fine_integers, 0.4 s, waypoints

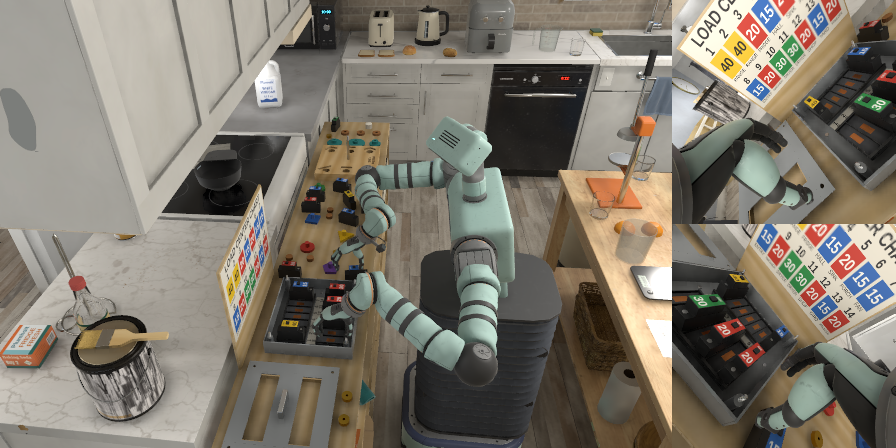R 421 56 946, 1 0 -100, 99 11 1, 60, tips 12 3 104, 17 75 105, 3 76 105. L 420 372 992, 0 0 -100, -100 -1 0, 60, tips 13 -3 104, 17 -75 105, 3 -75 105. Base. Camera 249 1287 2012, 13 -80 -58, -99 -14 -4
42085,5614,94646,20937,23361,151,5993,1237,304,10426,1723,7546,10515,302,7568,10489,42043,37219,99210,-22261,22142,-70,5996,1284,-256,10422,1720,-7496,10501,300,-7529,10482,0,0,0

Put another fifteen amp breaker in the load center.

40449,164,92169,20386,23839,33,6026,1252,266,10425,1718,7569,10513,307,7594,10490,42025,37238,99190,-22272,22141,-55,6053,1214,-212,10415,1716,-7517,10500,304,-7549,10484,0,-5,-1
